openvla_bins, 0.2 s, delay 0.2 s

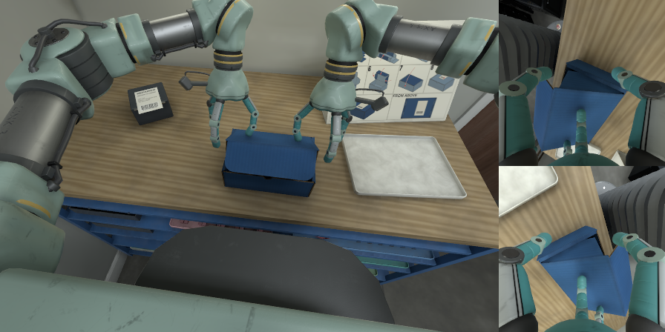R 172 -56 542, -4 81 59, -86 27 -43, 100, tips 0 -59 147, 51 30 147, -49 28 147. L -56 -87 563, -7 81 58, -65 -48 59, 97, tips 0 58 147, 50 -29 147, -46 -28 146. Base. Head 7 55. Camera 1429, 0 -57 -82

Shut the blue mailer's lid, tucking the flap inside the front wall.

125 131 124 131 147 140 178 128 128 128 128 128 128 127 129 128 130 132 124 136 109 115 179 128 128 128 128 128 128 127 128 128 128 128 128 128 128
